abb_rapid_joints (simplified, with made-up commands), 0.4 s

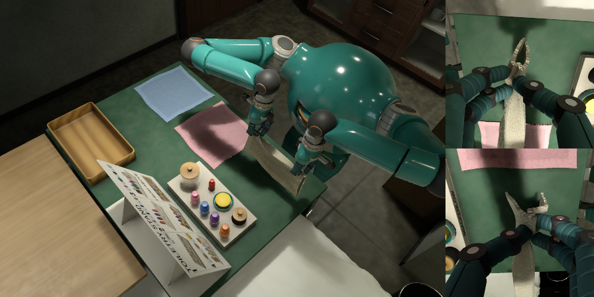R joints 121 60 -58 125 -69 102 100, 371 -92 180, 0 -1 -100, -100 7 0, 0, tips 0 5 142, 12 21 146, -12 20 146. L joints 144 67 -88 123 -62 83 80, 386 101 180, 0 -1 -100, 100 -7 0, 0, tips 0 1 143, 12 -18 145, -12 -15 146. Torso joints 355. Base. Camera 978 277 1057, -45 -37 -81, -69 72 5
T_ROB_R: MoveAbsJ [120.6,59.8,-57.5,124.7,-68.8,101.6,99.8], v10, fine, tool0;
T_ROB_R: g_MoveTo 0.0;
T_ROB_R: Set_thumb [0.0,4.7,141.9];
T_ROB_R: Set_index [11.5,21.0,145.6];
T_ROB_R: Set_middle [-11.5,19.8,145.7];
T_ROB_L: MoveAbsJ [143.9,67.0,-88.1,123.5,-62.3,83.2,80.0], v10, fine, tool0;
T_ROB_L: g_MoveTo 0.0;
T_ROB_L: Set_thumb [0.0,0.5,143.3];
T_ROB_L: Set_index [11.5,-18.4,144.6];
T_ROB_L: Set_middle [-11.5,-14.5,146.0];
Set_torso [355.5];
Set_base [0.0,0.0,0.0];

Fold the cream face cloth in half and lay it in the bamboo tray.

T_ROB_R: MoveAbsJ [120.5,59.9,-57.5,124.9,-68.7,101.6,99.8], v100, fine, tool0;
T_ROB_R: Set_thumb [0.0,17.7,133.8];
T_ROB_R: Set_index [11.5,8.1,141.4];
T_ROB_R: Set_middle [-11.5,5.3,140.7];
T_ROB_L: MoveAbsJ [144.0,66.9,-88.1,123.4,-62.3,83.2,80.2], v100, fine, tool0;
T_ROB_L: g_MoveTo 0.5;
T_ROB_L: Set_thumb [0.0,-15.3,133.5];
T_ROB_L: Set_index [11.5,-9.2,141.0];
T_ROB_L: Set_middle [-11.5,3.0,139.0];
Set_base [1.3,-36.0,-0.3];
